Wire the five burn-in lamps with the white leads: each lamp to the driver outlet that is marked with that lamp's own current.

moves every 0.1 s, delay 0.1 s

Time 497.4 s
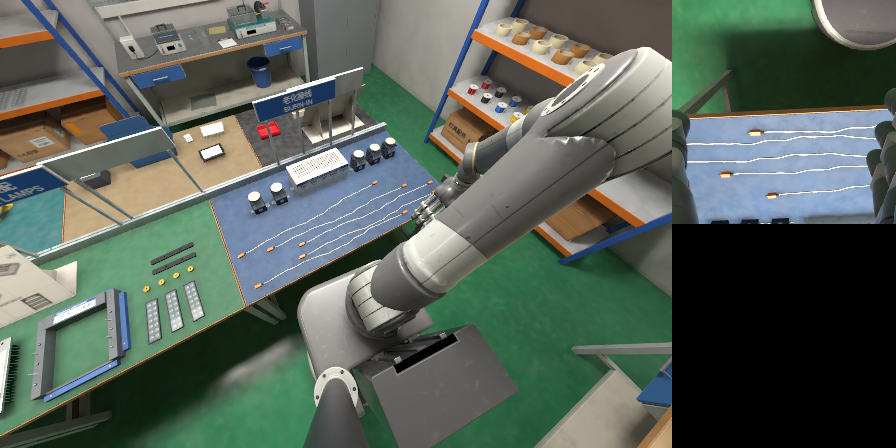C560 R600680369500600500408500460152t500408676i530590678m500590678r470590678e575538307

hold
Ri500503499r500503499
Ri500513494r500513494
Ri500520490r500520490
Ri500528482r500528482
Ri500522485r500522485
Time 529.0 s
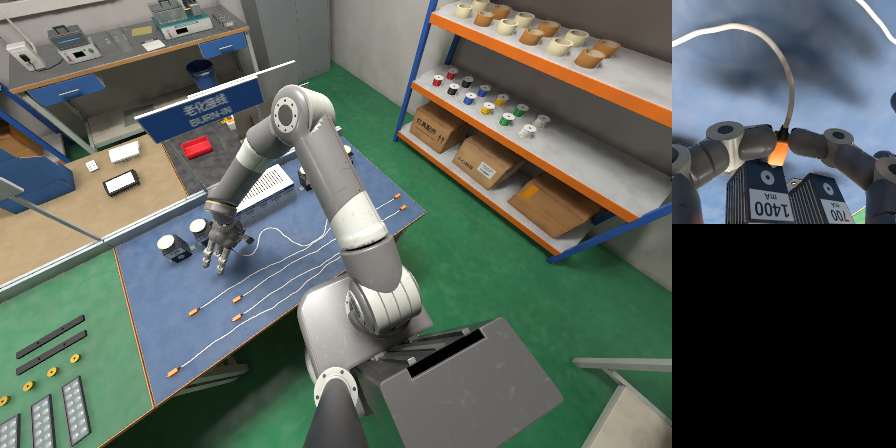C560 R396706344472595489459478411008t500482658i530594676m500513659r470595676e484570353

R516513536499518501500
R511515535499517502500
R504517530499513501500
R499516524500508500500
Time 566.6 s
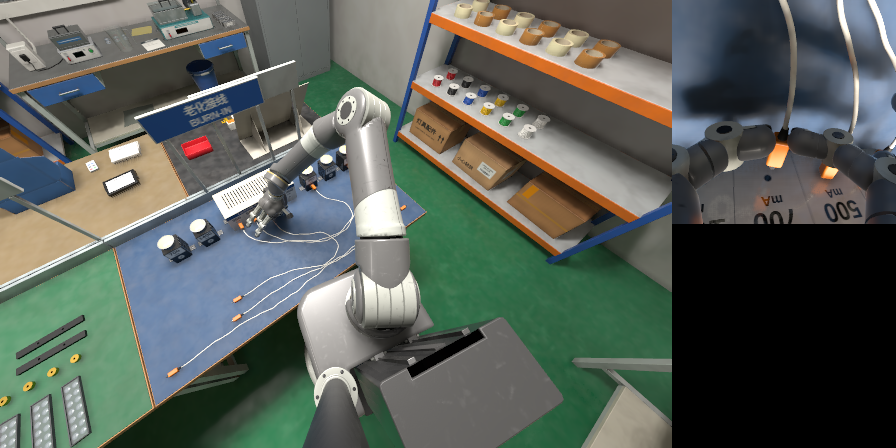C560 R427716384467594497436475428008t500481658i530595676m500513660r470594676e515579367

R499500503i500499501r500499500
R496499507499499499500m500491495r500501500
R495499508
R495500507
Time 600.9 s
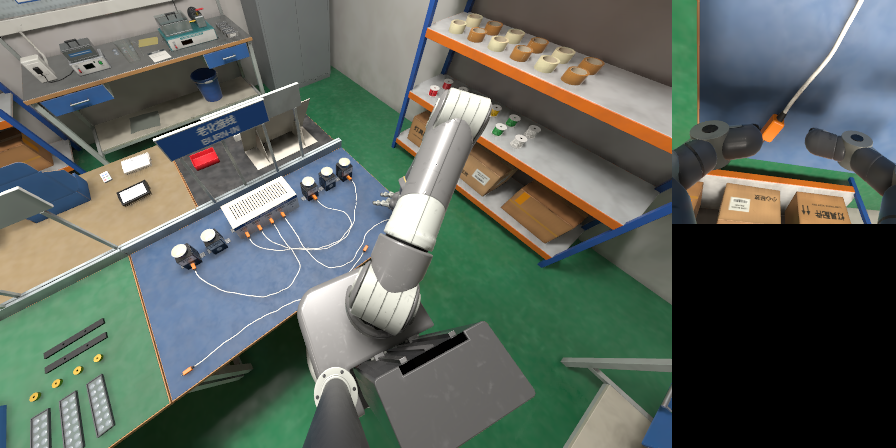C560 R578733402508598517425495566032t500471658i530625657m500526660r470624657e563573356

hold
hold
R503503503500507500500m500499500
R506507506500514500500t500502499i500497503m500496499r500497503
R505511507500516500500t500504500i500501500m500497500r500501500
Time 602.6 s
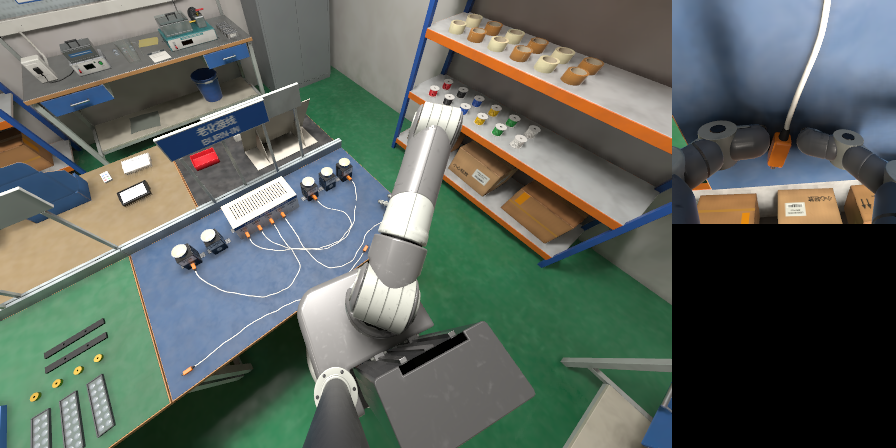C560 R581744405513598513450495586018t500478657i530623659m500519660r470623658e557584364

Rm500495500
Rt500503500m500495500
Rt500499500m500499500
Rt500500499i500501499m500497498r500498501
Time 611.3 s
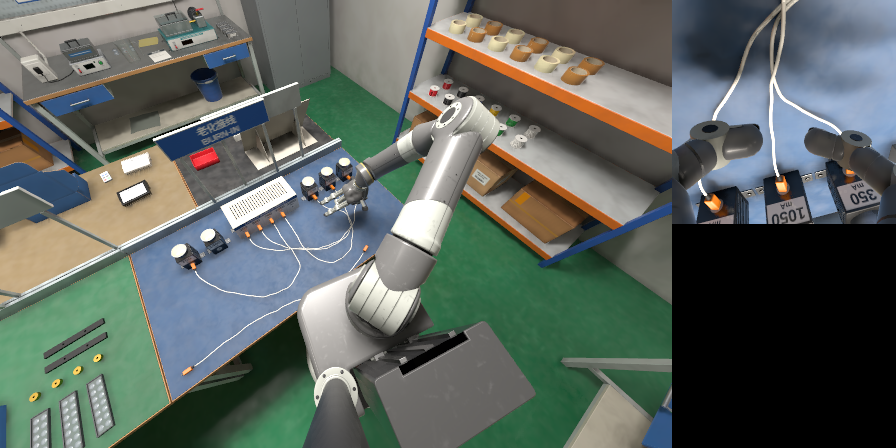C560 R515724408477596514407483466031t500471658i530624657m500526661r470624657e567575355

R509500472499510498500
R508501474499510498500
R509501471499511498500
R510501468499512497500e445488503
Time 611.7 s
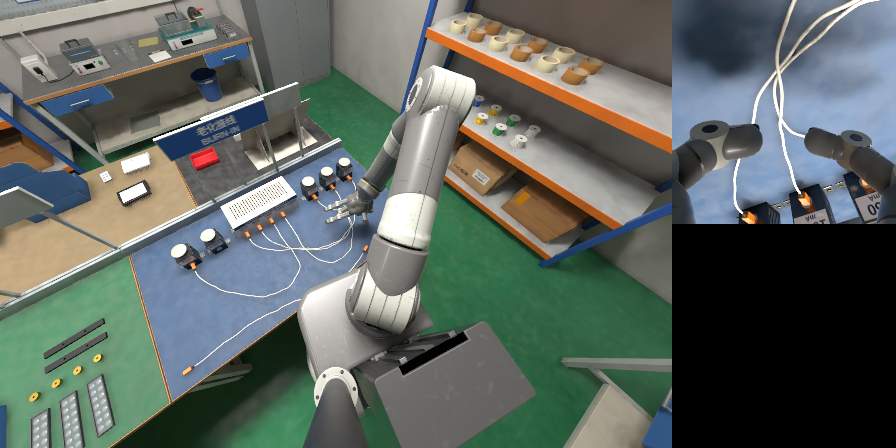C560 R520724394483597518402486484031t500471658i530624657m500526661r470624657e545562355

R512502466500513497500e453494502
R514504462500514496500
R515506457499516496500
R515508455499517496500
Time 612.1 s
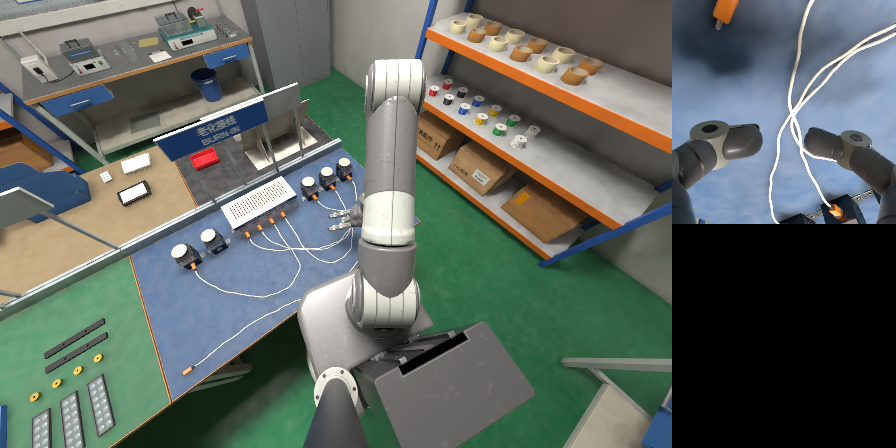C560 R526725378490597520401489504031t500471658i530624657m500526661r470624657e524559356

R515511457499517496500
R512516466499513497500
R508518476499508498500
R504512487
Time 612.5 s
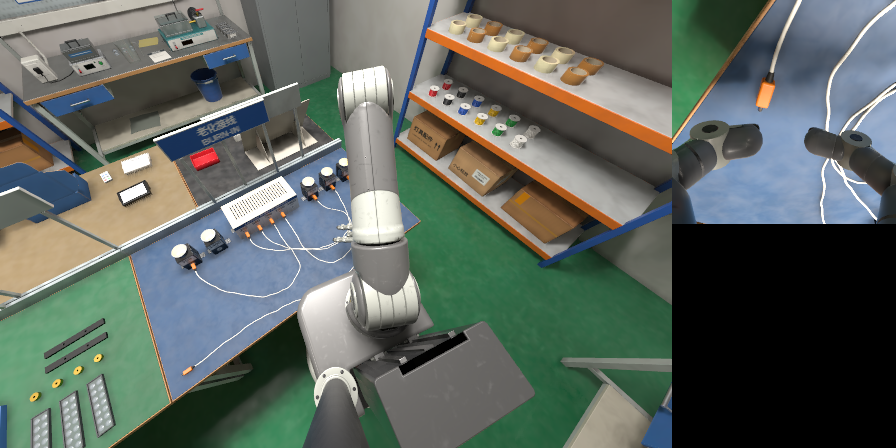C560 R532730361499598520404494528031t500471658i530624657m500526661r470624657e514566360

hold
hold
hold
R500500500
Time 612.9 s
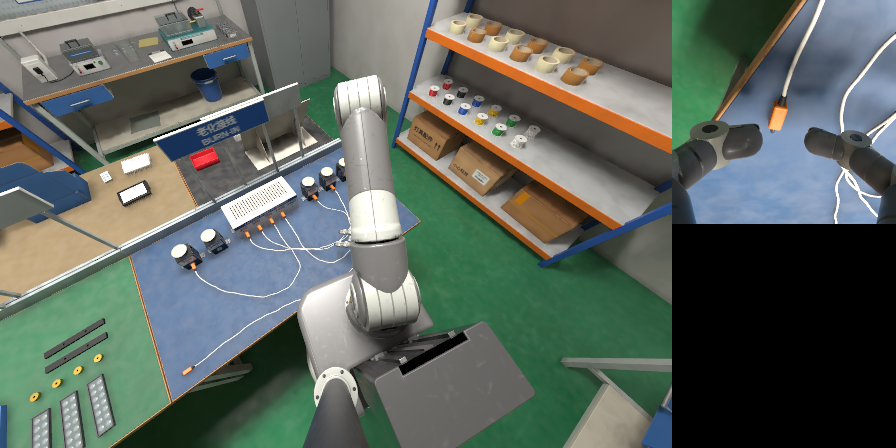C560 R534733357501598520405495531031t500471658i530624657m500526661r470624657e513570362

hold
R500504500t500501500m500498499
R499512500500501500500t500503499i500497503m500495498r500497502
R499517500t500501500i500501500m500499499r500500499
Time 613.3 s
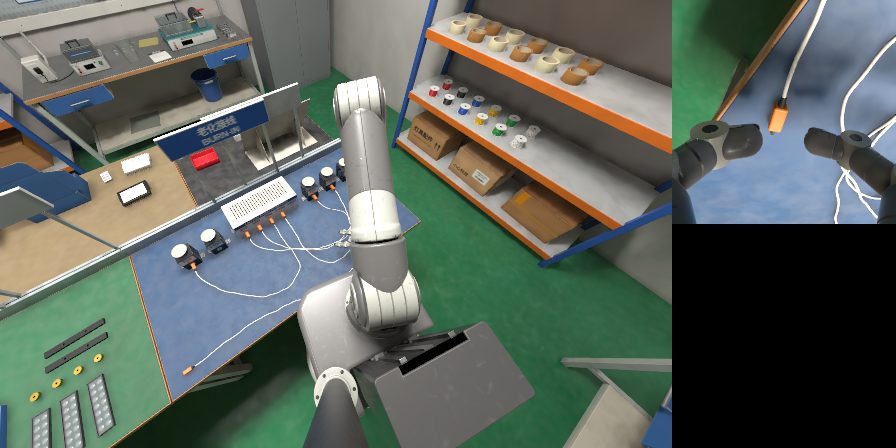C560 R534734357501598519405495531030t500472658i530624657m500525660r470624657e513571363

R499519500t500502499i500498502m500497499r500498502
R500518499t500502501i500501499m500499501r500503498
R500515499t500501500i500499500m500499500r500501500
R500510500t500502499i500495504m500497499r500497503
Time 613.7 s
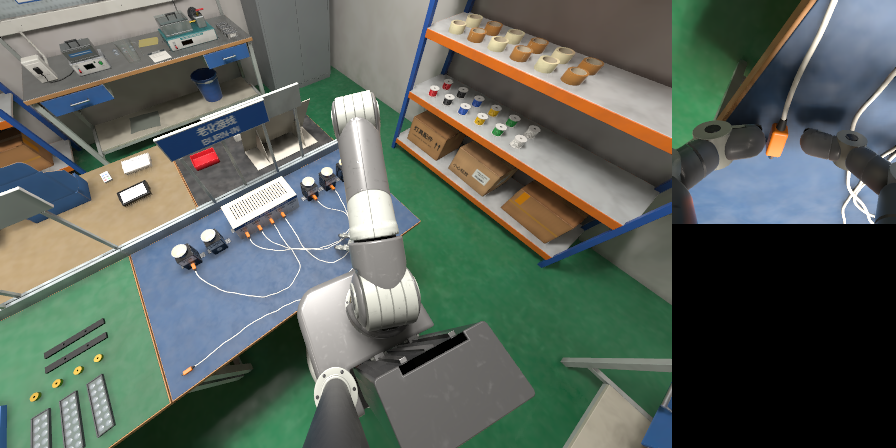C560 R533742357501598519405495532025t500474658i530623658m500522660r470624657e512580367

R500504500t500501500i500501499m500499500r500500499
Rt500502499i500498502m500497499r500498501
Ri500495504r500495504
Ri500493506m500497499r500493505
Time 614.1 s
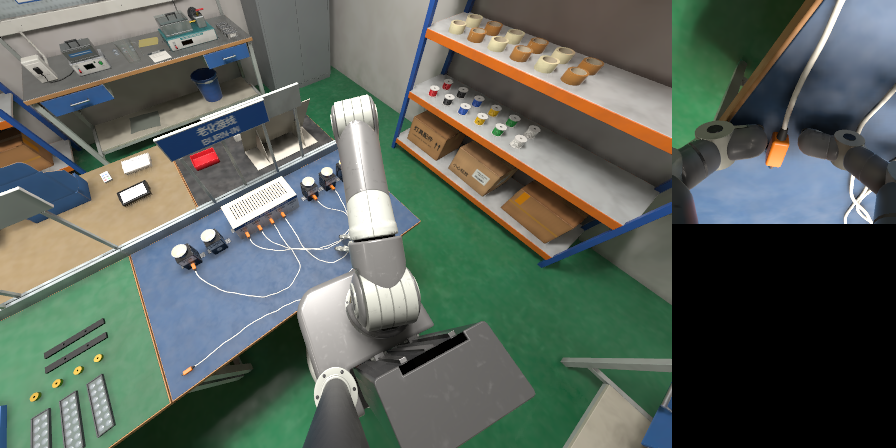C560 R533744357501598519405495532022t500475657i530622659m500520659r470622659e511583368

Rt500502501i500504497m500499501r500503498
Rt500504501m500497502r500506495
Rt500504501m500497502
Rt500505500m500496500
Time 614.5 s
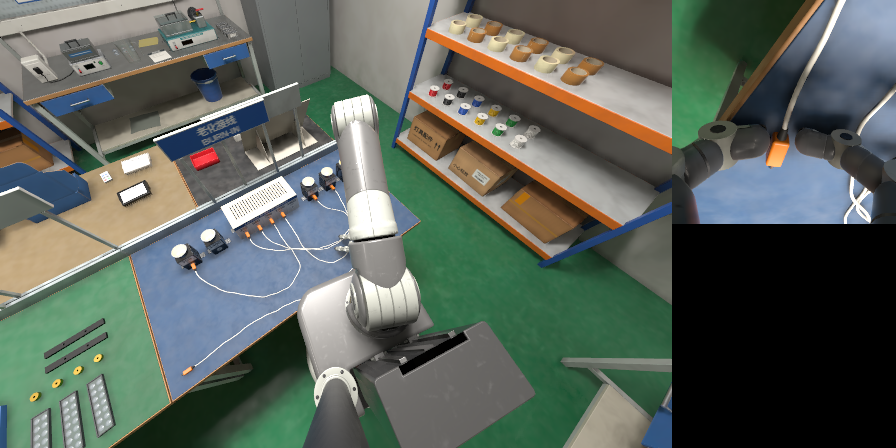C560 R533744357501598519405495532017t500478658i530624658m500518660r470624658e511583368

Rt500504500m500495500
Rt500504500m500495500
Rt500499500m500499500
Rt500501499i500499501m500497498r500502498
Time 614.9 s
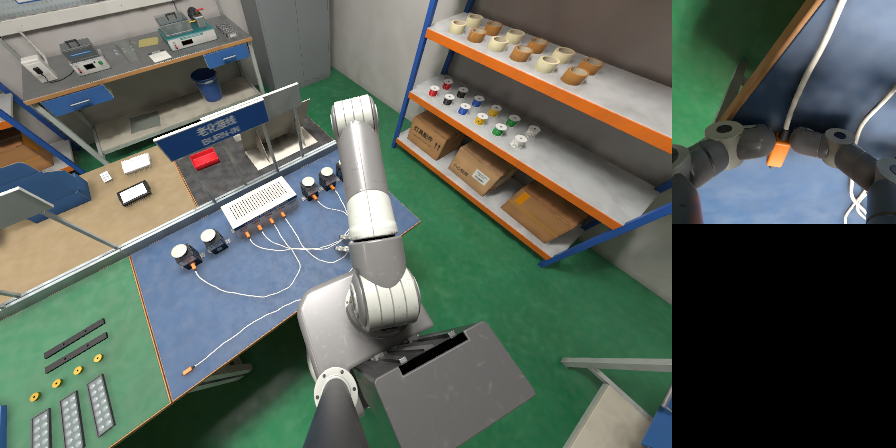C560 R533744357501598519405495532010t500481658i530624657m500514661r470621660e511583368

Ri500495504m500497497r500498501
Rt500503498i500493506m500495497r500496503
Rt500503499i500493506m500496498r500496503
Rt500502499i500493506m500497499
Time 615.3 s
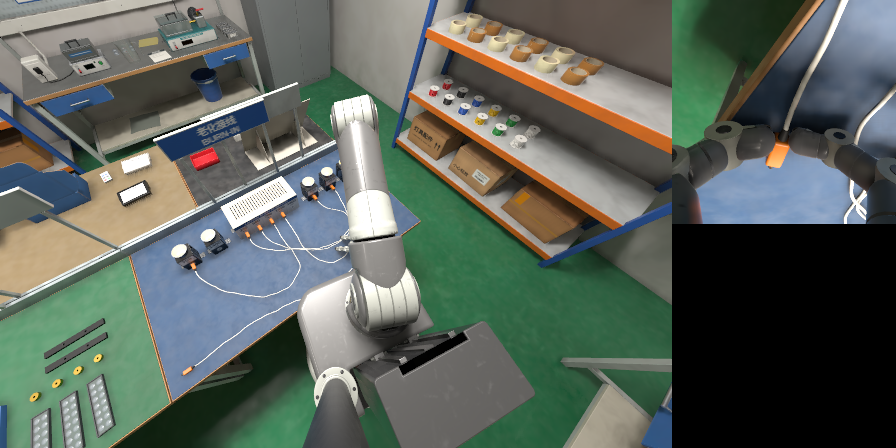C560 R533744357501598519405495532010t500481658i530619662m500514660r470615666e511583368

Ri500496503
Ri500498501r500504497
R500494501t500504498m500494497r500505496
R498481501500497500500t500508496i500497502m500488493r500504497
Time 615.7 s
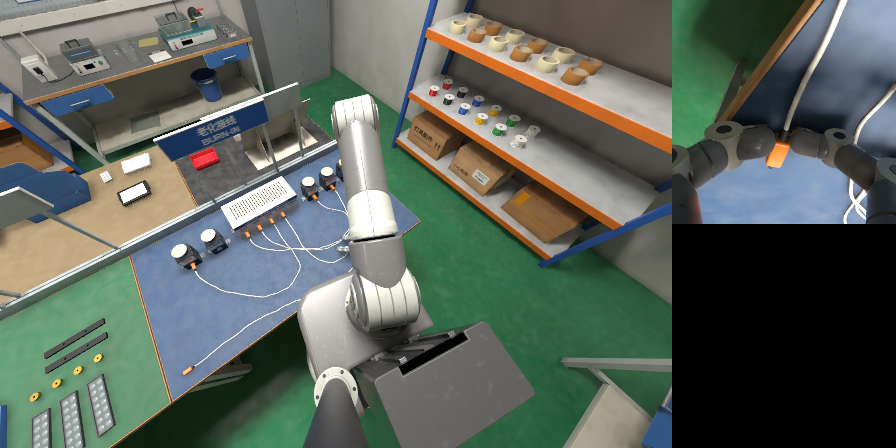C560 R533744357501598519405495532010t500481658i530616664m500514660r470612668e512583368

R491470504500493501500t500512494i500492505m500481489r500501499
R479466510501488502500t500511494m500483490r500498501
R467469516501484503500t500512493i500492505m500481489r500497502
R460477520501483503500t500514492i500492505m500479487
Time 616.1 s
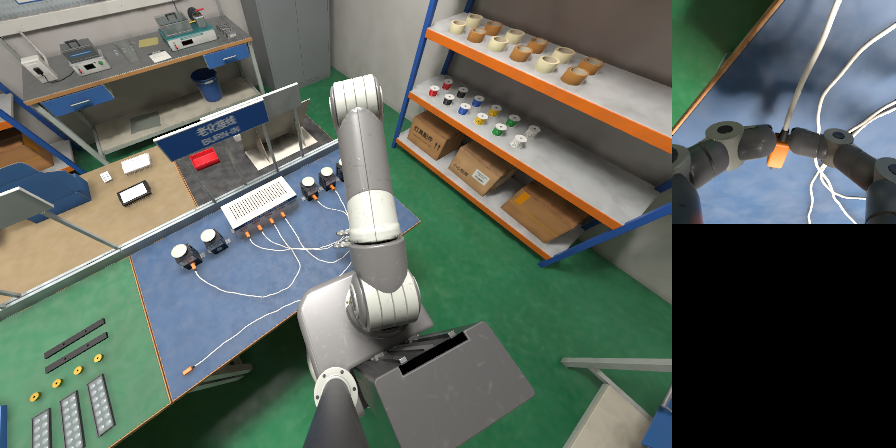C560 R526731360496598520402492518008t500482658i530609669m500513660r470608670e511569362

R458484522501483503500i500492505m500478487r500501499
R456490523501483503500t500515491i500492505m500477486
R455494524500483503500i500493503
R454497524500482504500
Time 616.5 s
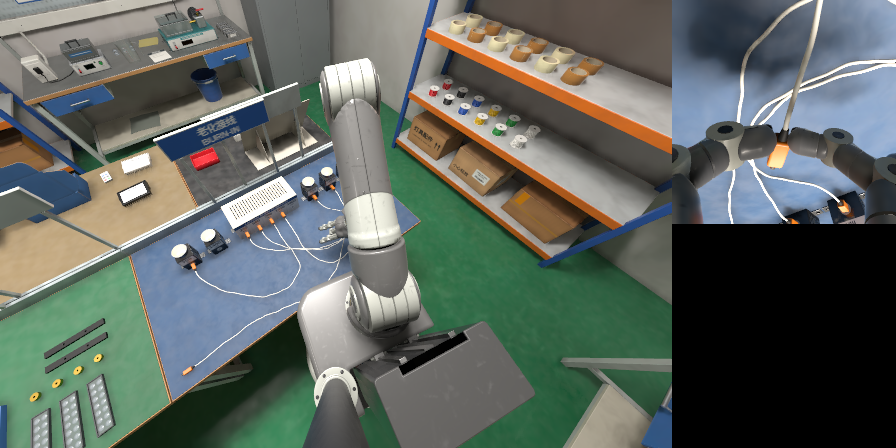C560 R507725370487597519401488492008t500482658i530600674m500513660r470604673e507559354

R455500524500482504500
R456502524500483504500i500498501r500505497
R456504525499483504500
R456506525499483504500
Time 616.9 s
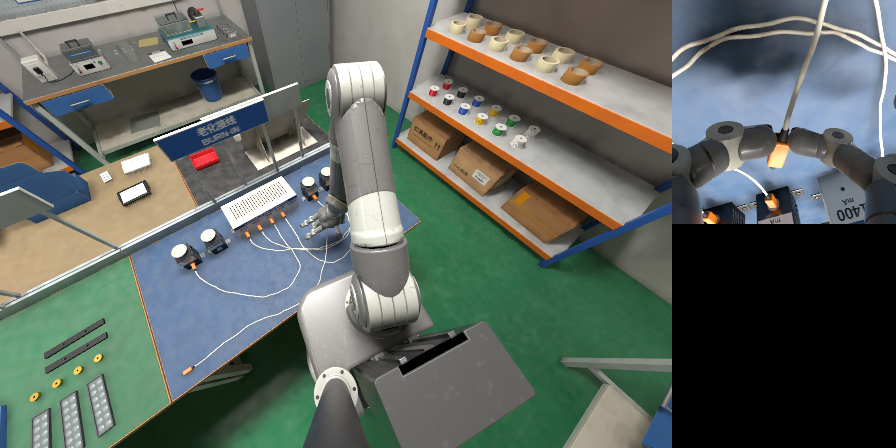C560 R487725380477596514408483465008t500482658i530596676m500513660r470604673e510560355

R457509527500483504500
R458511527499483504500e553544525
R459512528499483504500e549553523
R461514529499483504500e536560520
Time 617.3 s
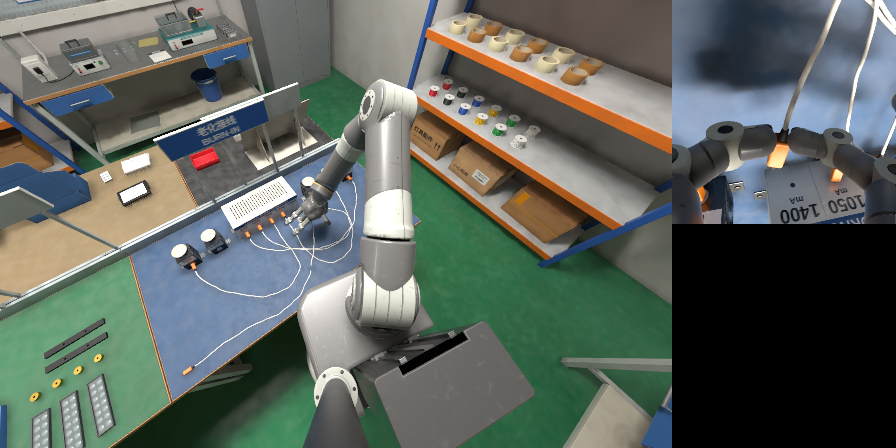C560 R467729392471595505421479442008t500482658i530595676m500513660r470608671e528574365

R466517527499485504500e520558516
R475517521499490503500e505545511
R484514514500495502500e499528506
R493507506
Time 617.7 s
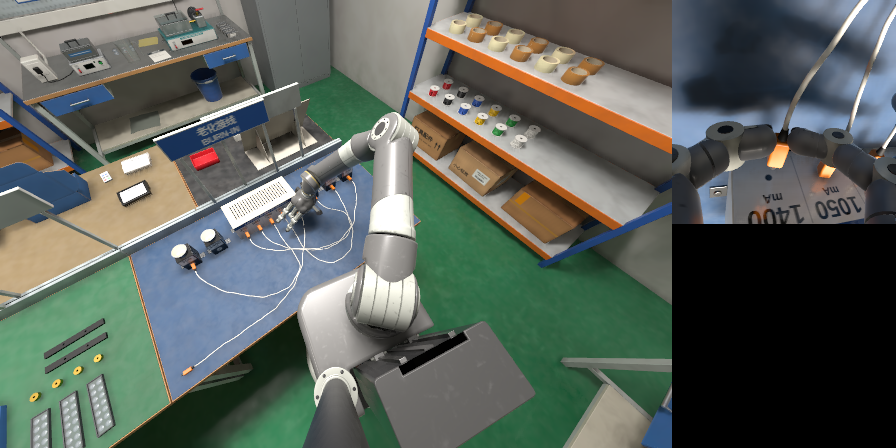C560 R454736402466594497435475429008t500482658i530595676m500513660r470608671e537598372

hold
hold
hold
R497500504500500499500
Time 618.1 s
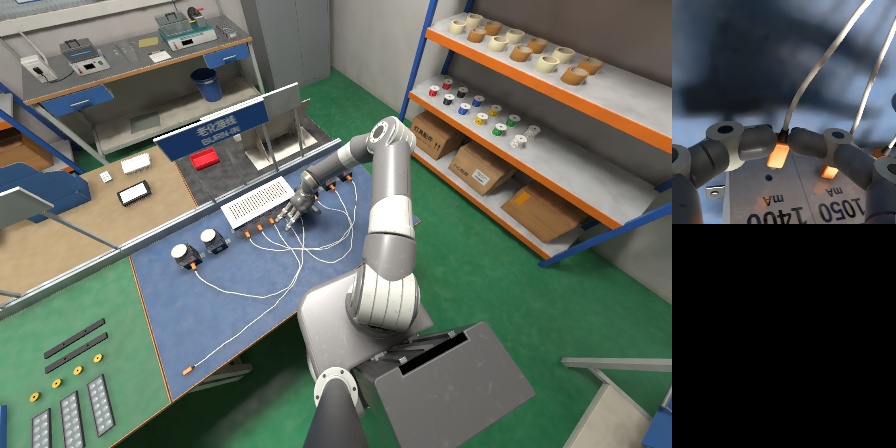C560 R453737403466594498435474428008t500482658i530595676m500513660r470608671e537601373

R494499508499500498500
R493499508
R495500506
R496500505
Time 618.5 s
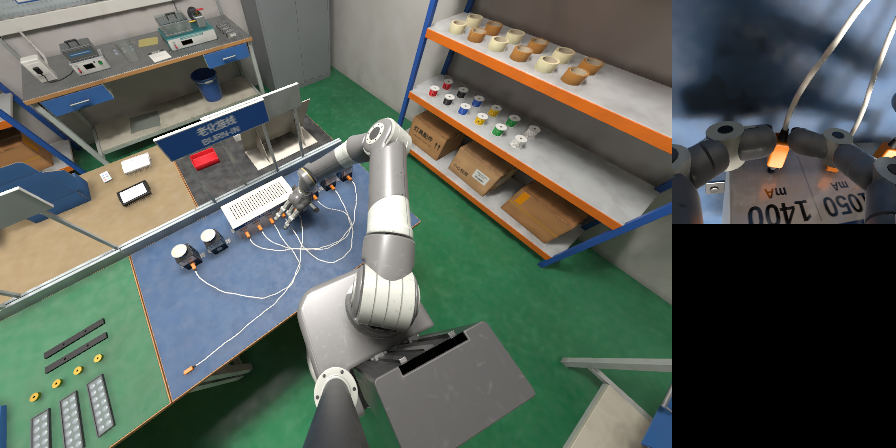C560 R451737406467594497435475428008t500482658i530595676m500513660r470608671e535602373

R496499505
R495499506
R494499507
R493499508
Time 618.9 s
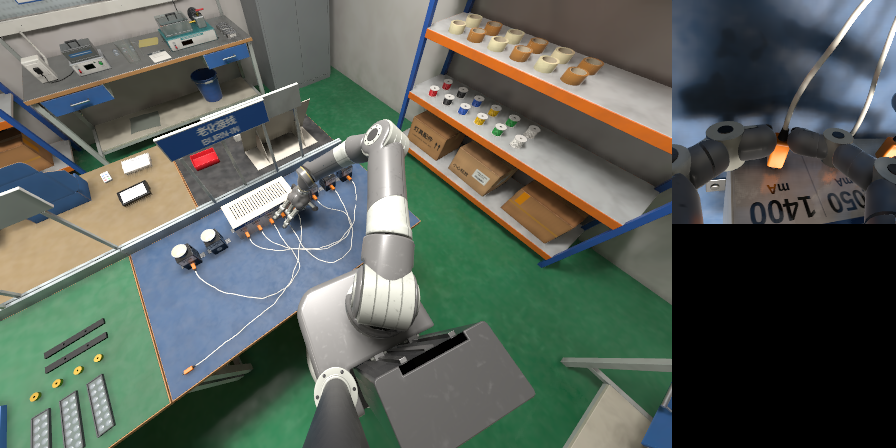C560 R449737408468595496434475429008t500482658i530595676m500513660r470608671e533604374

R493499509
R494499508
R495499506
hold
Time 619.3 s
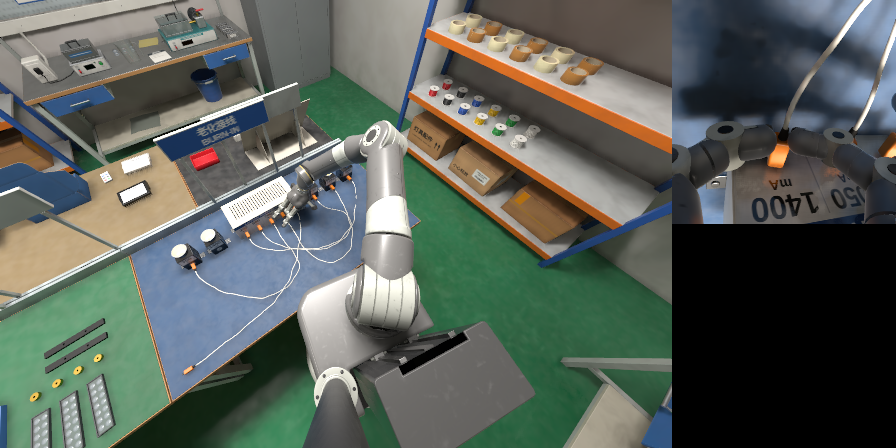C560 R449737409468595496434475429008t500482658i530595676m500513660r470608671e532605374

hold
R497499503
R499499500
R500499499500499500500
R500499499
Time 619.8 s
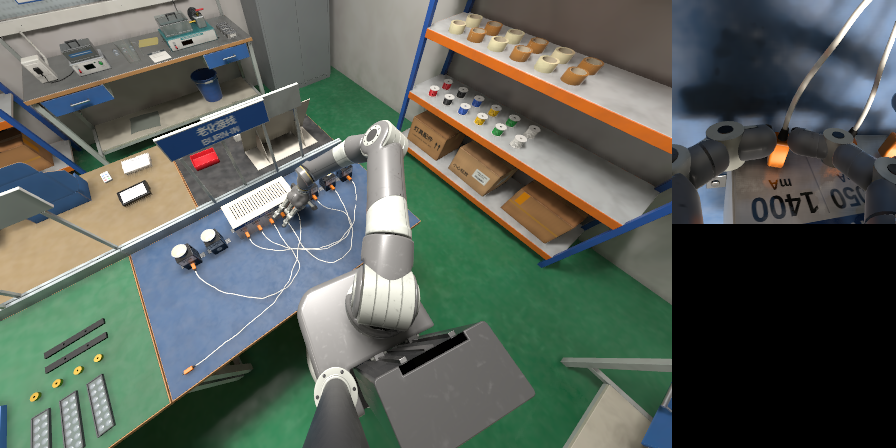C560 R449737409467594497434475429008t500482658i530595676m500513660r470608671e533604374

hold
hold
Rt500508496m500488493
R500500499t500501500m500499500
Rt500498500m500501500
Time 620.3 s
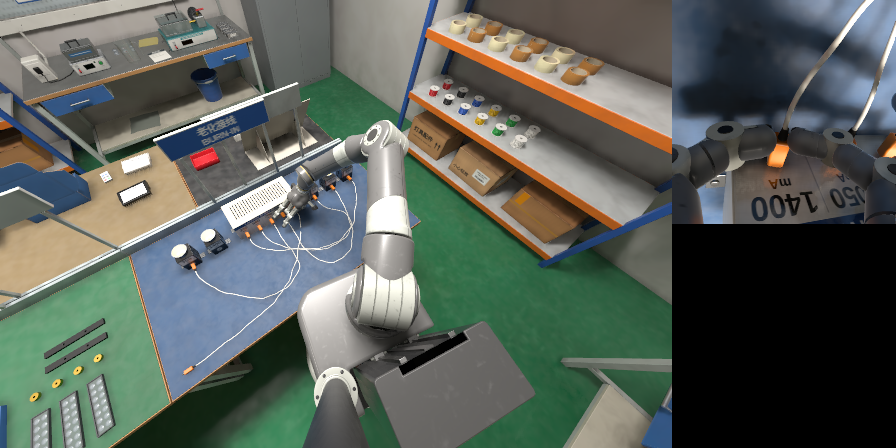C560 R449737408467594496435475428008t500482658i530595676m500513660r470608671e533604374

Rt500497500m500503500
Rt500496500m500504500
Rt500496500
Rt500498500i500504498m500504500r500502499
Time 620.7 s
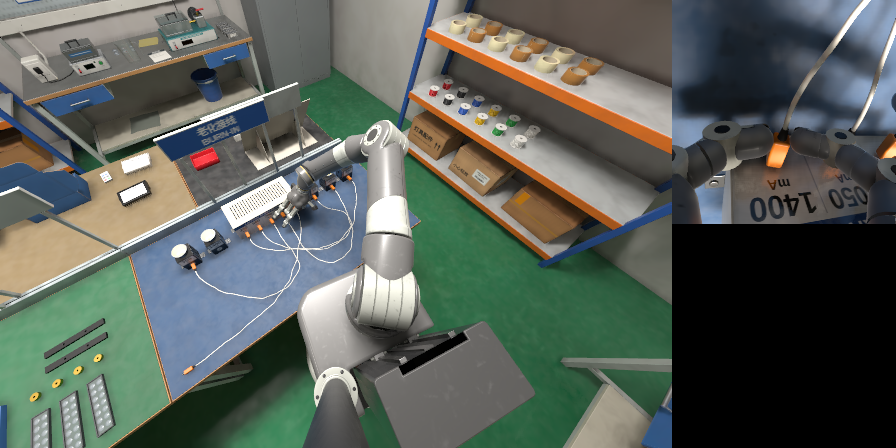C560 R449737408467594496435475428013t500479658i530595676m500515660r470608671e533604374

Rt500500499i500516491r500508494
Ri500520489r500507495
Rt500501500i500520488r500513490
Rt500501500i500515489
